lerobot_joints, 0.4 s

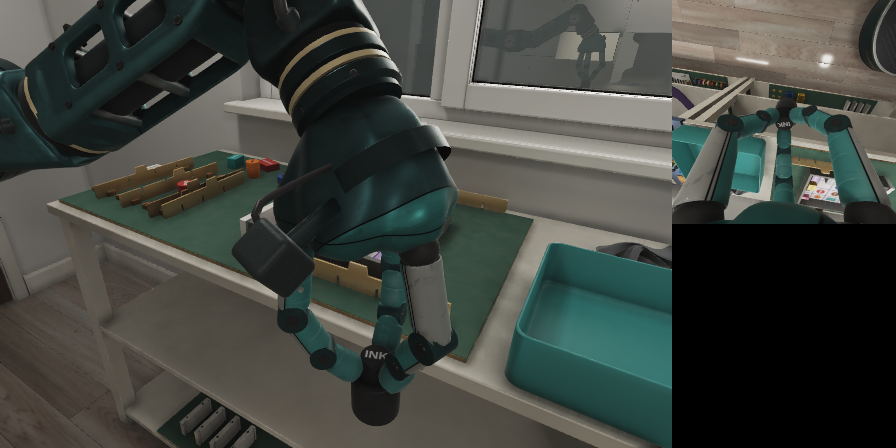R joints 27 78 42 -27 -84 -141, 641 -351 212, 9 -6 -99, -32 94 -8, 17, tips 0 -16 153, 14 8 152, -15 9 152. Torso joints 496. Base. Camera 554 -544 407, 26 86 -43, 96 -29 1
{"j1.pos": 27.5, "j2.pos": 78.1, "j3.pos": 42.3, "j4.pos": -27.2, "j5.pos": -83.8, "j6.pos": -140.9, "grip.pos": 11, "thumb_x.pos": 0.0, "thumb_y.pos": -15.7, "thumb_z.pos": 152.8, "index_x.pos": 14.4, "index_y.pos": 8.3, "index_z.pos": 152.4, "middle_x.pos": -15.5, "middle_y.pos": 8.9, "middle_z.pos": 152.0, "t1.pos": 495.8, "forward.pos": 0.0, "left.pos": 0.0, "turn_left.pos": 0.0}

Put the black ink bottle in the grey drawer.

{"j1.pos": 27.2, "j2.pos": 77.8, "j3.pos": 43.1, "j4.pos": -27.4, "j5.pos": -84.3, "j6.pos": -141.0, "grip.pos": 1, "thumb_x.pos": 0.0, "thumb_y.pos": -12.5, "thumb_z.pos": 151.2, "index_x.pos": 10.4, "index_y.pos": 6.3, "index_z.pos": 150.4, "middle_x.pos": -11.4, "middle_y.pos": 3.9, "middle_z.pos": 149.6, "t1.pos": 495.8, "forward.pos": 76.3, "left.pos": 8.7, "turn_left.pos": 13.7}
